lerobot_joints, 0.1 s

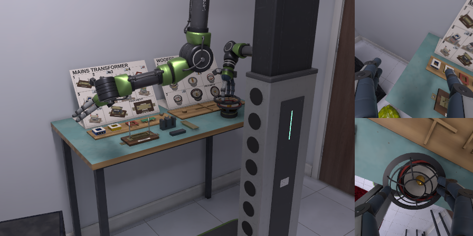R joints 2 -8 93 34 -105 61, 369 -169 115, 1 0 -100, 51 -86 0, 94, tips 0 -56 145, 12 55 147, -12 55 147. L joints 78 -3 85 65 -98 19, 347 559 192, 74 27 -61, 41 -91 10, 126, tips 0 75 145, 12 -74 147, -12 -74 147. Torso joints 841. Base. Camera -975 1011 659, 78 -51 -35, -55 -84 -1
{"right_j1.pos": 1.6, "right_j2.pos": -8.1, "right_j3.pos": 93.0, "right_j4.pos": 34.5, "right_j5.pos": -105.4, "right_j6.pos": 61.1, "right_grip.pos": 75, "right_thumb_x.pos": 0.0, "right_thumb_y.pos": -55.9, "right_thumb_z.pos": 145.4, "right_index_x.pos": 11.5, "right_index_y.pos": 55.1, "right_index_z.pos": 146.8, "right_middle_x.pos": -11.5, "right_middle_y.pos": 55.4, "right_middle_z.pos": 146.5, "left_j1.pos": 78.4, "left_j2.pos": -3.4, "left_j3.pos": 85.4, "left_j4.pos": 64.5, "left_j5.pos": -98.2, "left_j6.pos": 18.6, "left_grip.pos": 100, "left_thumb_x.pos": 0.0, "left_thumb_y.pos": 75.2, "left_thumb_z.pos": 145.4, "left_index_x.pos": 11.5, "left_index_y.pos": -74.1, "left_index_z.pos": 146.5, "left_middle_x.pos": -11.5, "left_middle_y.pos": -74.1, "left_middle_z.pos": 146.5, "t1.pos": 841.0, "forward.pos": 0.0, "left.pos": 0.0, "turn_left.pos": 0.0}

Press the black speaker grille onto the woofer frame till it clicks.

{"right_j1.pos": 4.8, "right_j2.pos": -7.3, "right_j3.pos": 91.4, "right_j4.pos": 32.7, "right_j5.pos": -106.5, "right_j6.pos": 57.9, "right_grip.pos": 63, "right_thumb_x.pos": 0.0, "right_thumb_y.pos": -41.4, "right_thumb_z.pos": 146.2, "right_index_x.pos": 11.5, "right_index_y.pos": 44.5, "right_index_z.pos": 147.7, "right_middle_x.pos": -11.5, "right_middle_y.pos": 41.4, "right_middle_z.pos": 147.4, "left_j1.pos": 78.4, "left_j2.pos": -3.4, "left_j3.pos": 85.4, "left_j4.pos": 64.5, "left_j5.pos": -98.2, "left_j6.pos": 18.6, "left_grip.pos": 100, "left_thumb_x.pos": 0.0, "left_thumb_y.pos": 75.2, "left_thumb_z.pos": 145.4, "left_index_x.pos": 11.5, "left_index_y.pos": -74.1, "left_index_z.pos": 146.5, "left_middle_x.pos": -11.5, "left_middle_y.pos": -74.1, "left_middle_z.pos": 146.5, "t1.pos": 841.0, "forward.pos": 0.0, "left.pos": 0.0, "turn_left.pos": 0.0}
